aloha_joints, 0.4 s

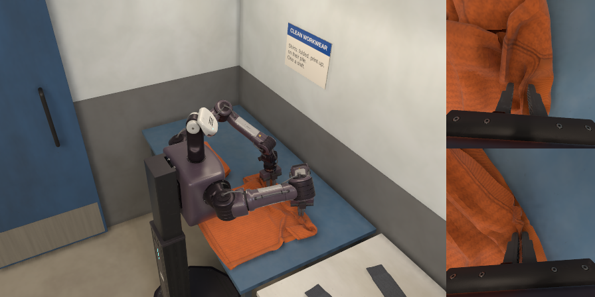R joints 104 25 -124 87 -60 9 93, 547 -138 821, 9 0 -100, 86 -50 8, 4. L joints 105 23 -126 91 -54 12 65, 528 99 821, 7 -9 -99, 100 -6 7, 23. Torso joints 672. Base. Camera -442 -1198 2237, 37 72 -58, 88 -47 -1
[1.841, 0.400, -2.196, 1.593, -0.935, 0.203, 1.140, 0.21, 1.808, 0.428, -2.162, 1.523, -1.041, 0.155, 1.621, 0.04, 0.672, 0.000, 0.000, 0.000]

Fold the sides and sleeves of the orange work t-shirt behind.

[1.842, 0.401, -2.195, 1.594, -0.936, 0.203, 1.141, 0.16, 1.807, 0.428, -2.162, 1.522, -1.040, 0.155, 1.621, 0.00, 0.672, 0.000, 0.000, 0.000]
